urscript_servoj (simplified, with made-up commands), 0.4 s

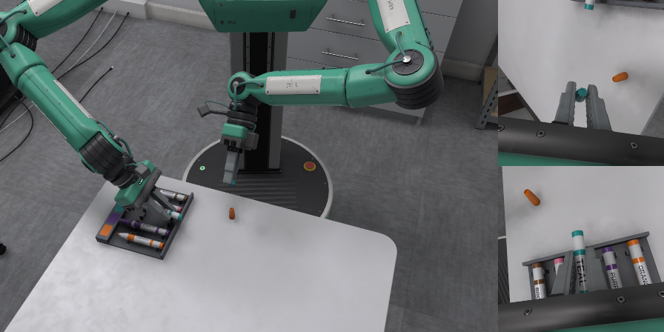R joints 44 62 -72 107 -91 40 -36, 517 -236 55, 19 60 -77, 92 -38 -7, 13. L joints 81 6 -117 116 21 -83 18, 479 -88 127, 71 -21 -67, -63 25 -74, 14. Torso joints 657. Base. Camera 1247 -63 1026, -67 2 -74, 2 100 0
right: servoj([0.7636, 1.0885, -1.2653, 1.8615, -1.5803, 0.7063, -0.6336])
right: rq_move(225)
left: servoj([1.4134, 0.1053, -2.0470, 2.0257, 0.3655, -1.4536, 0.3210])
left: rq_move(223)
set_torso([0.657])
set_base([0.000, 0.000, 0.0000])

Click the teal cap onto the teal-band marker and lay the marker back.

right: servoj([0.9054, 0.8256, -1.3122, 1.7623, -1.7098, 0.8871, 0.0532])
right: rq_move(255)
left: servoj([1.4136, 0.1089, -2.0478, 2.0265, 0.3613, -1.4462, 0.3203])
left: rq_move(255)
set_base([0.000, 0.000, -0.0005])
